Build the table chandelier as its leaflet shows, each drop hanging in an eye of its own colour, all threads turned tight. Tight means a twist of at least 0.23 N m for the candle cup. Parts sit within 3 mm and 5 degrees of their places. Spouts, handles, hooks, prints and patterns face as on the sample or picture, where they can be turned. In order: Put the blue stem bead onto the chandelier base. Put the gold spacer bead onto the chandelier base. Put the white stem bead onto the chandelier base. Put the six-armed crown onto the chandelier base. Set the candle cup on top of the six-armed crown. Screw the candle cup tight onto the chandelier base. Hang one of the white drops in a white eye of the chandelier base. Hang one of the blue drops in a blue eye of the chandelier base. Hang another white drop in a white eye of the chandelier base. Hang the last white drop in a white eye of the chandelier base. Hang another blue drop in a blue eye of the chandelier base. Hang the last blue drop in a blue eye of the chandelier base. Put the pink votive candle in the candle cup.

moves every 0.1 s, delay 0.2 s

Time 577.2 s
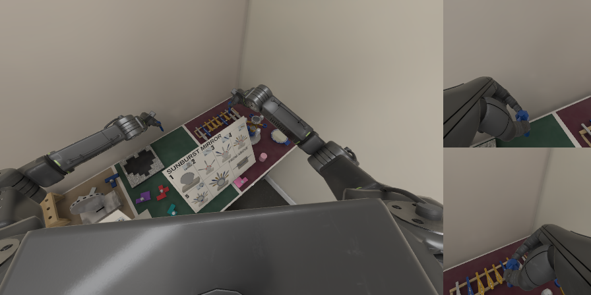C561 R512621375445582513523500597007t513525604i513553606m505537556r492535550l482534545e584597291 L428635357538587531564500423006t513473605i513445605m505463555r492465549l482466545e388578265 E495561

L495497492 B528464453
B520475466
B510487482
hold
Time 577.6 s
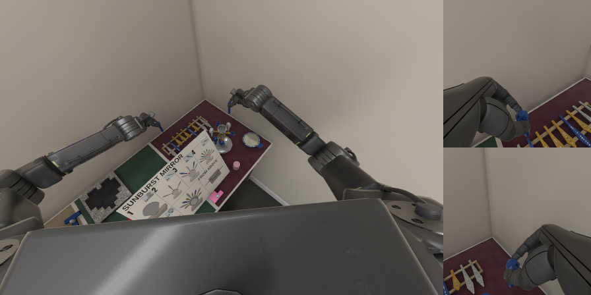C561 R510622373444582513523501597007t513525604i513553606m505537556r492535550l482534545e579596287 L425635355537588531564500423006t513473605i513445605m505463555r492465549l482466545e382577260 E495561

hold
hold
hold
hold
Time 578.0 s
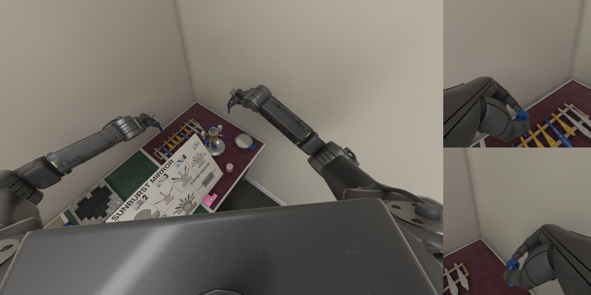C561 R510621373444582513523500597007t513525604i513553606m505537556r492535550l482534545e580597289 L425635355537587531564500423006t513473605i513445605m505463555r492465549l482466545e384577261 E495561

hold
hold
hold
hold
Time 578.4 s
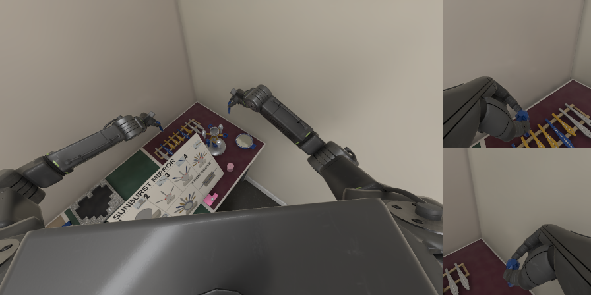C561 R511622374444582513523500597007t513525604i513553606m505537556r492535550l482534545e580596289 L426635356537587531564500423006t513473605i513445605m505463555r492465549l482466545e384578262 E495561

hold
hold
hold
R500507495500502500500
